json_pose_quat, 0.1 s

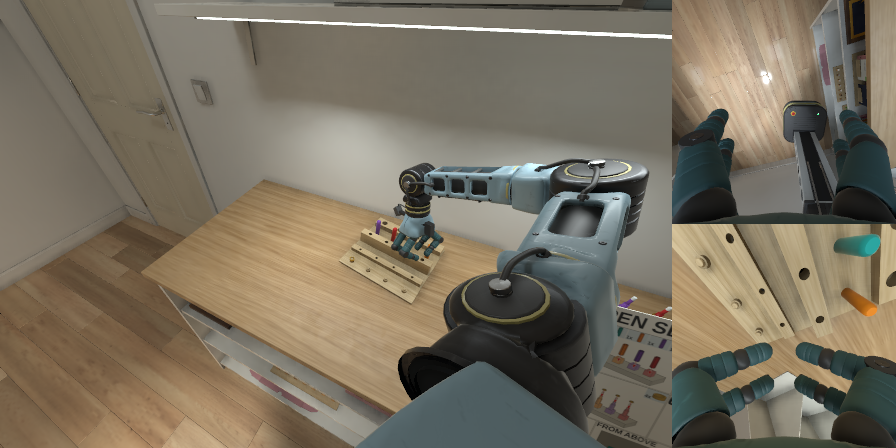R 281 -551 100, -26 9 -96, -34 -94 0, 19, tips 19 -17 109, 19 18 110, -19 18 109, -19 -18 109. L 509 213 341, 0 0 -100, 0 -100 0, 112, tips 19 66 131, 19 -66 131, -19 -66 131, -19 66 131. Base. Head -46 41. Camera 112 -62 634, 52 -54 -66, -72 -70 0
{"right": {"position": [0.281, -0.551, 0.100], "rotation": [0.022, -0.976, 0.170, 0.136], "gripper": 0.019, "thumb": [0.019, -0.017, 0.109], "index": [0.019, 0.018, 0.110], "middle": [-0.019, 0.018, 0.109], "ring": [-0.019, -0.018, 0.109]}, "left": {"position": [0.509, 0.213, 0.341], "rotation": [0.001, -1.000, 0.000, 0.001], "gripper": 0.112, "thumb": [0.019, 0.066, 0.131], "index": [0.019, -0.066, 0.131], "middle": [-0.019, -0.066, 0.131], "ring": [-0.019, 0.066, 0.131]}, "base": [0.000, 0.000, 0.000], "head": [-0.799, 0.721]}

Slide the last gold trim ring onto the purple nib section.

{"right": {"position": [0.345, -0.516, 0.086], "rotation": [0.026, -0.974, 0.186, 0.124], "index": [0.019, 0.017, 0.110]}, "left": {"rotation": [0.000, -1.000, 0.000, 0.001]}, "head": [-0.797, 0.721]}
